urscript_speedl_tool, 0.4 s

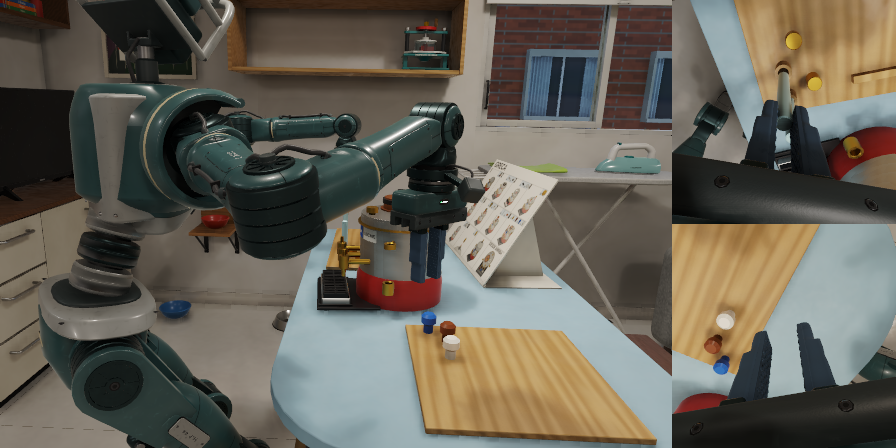R 136 237 689, 0 100 -2, -78 -1 -62, 24. L 33 267 1314, 0 100 0, 88 0 -48, 13. Base. Camera 428, 0 24 97, 100 -2 0

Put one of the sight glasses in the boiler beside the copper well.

speedl(in_tool([0.000, 0.000, 0.000, 0.00, 0.00, 0.00]), a=5) # right
rq_move(200) # right
speedl(in_tool([-0.046, 0.072, -0.207, -0.01, 0.00, -0.23]), a=5) # left
rq_move(231) # left
set_base([0.000, 0.000, 0.000])
